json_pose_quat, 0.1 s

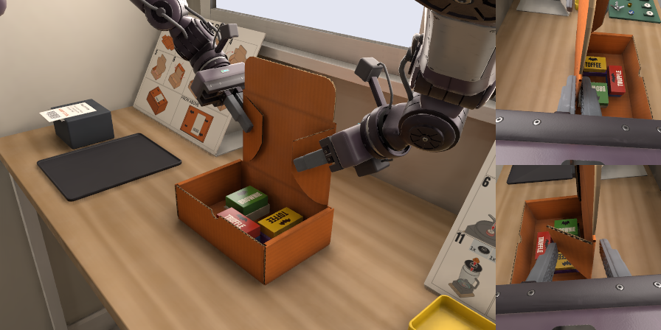R 509 -132 159, -2 82 -58, 100 2 0, 55. L 515 39 159, 1 -82 -58, -100 -1 0, 6. Base. Camera 38 -542 471, 56 69 -47, 78 -63 0
{"right": {"position": [0.509, -0.132, 0.159], "rotation": [0.329, -0.620, -0.635, -0.322], "gripper": 0.055}, "left": {"position": [0.515, 0.039, 0.159], "rotation": [0.324, 0.632, -0.624, 0.326], "gripper": 0.006}, "base": [0.000, 0.000, 0.000]}

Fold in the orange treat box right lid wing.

{"right": {"position": [0.510, -0.131, 0.159], "rotation": [0.330, -0.619, -0.636, -0.321], "gripper": 0.054}, "left": {"position": [0.515, 0.039, 0.160], "rotation": [0.322, 0.634, -0.621, 0.330], "gripper": 0.000}}
